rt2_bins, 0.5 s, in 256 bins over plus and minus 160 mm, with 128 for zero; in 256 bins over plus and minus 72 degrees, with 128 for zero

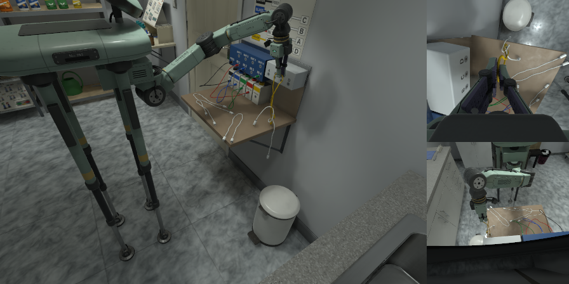R 771 -269 1111, 21 -3 -98, -97 -16 -20, 3. Base. Camera -9 -960 1495, 41 66 -63, 86 -51 2

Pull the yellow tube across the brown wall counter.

0 111 143 174 126 119 131 255 128 128 128
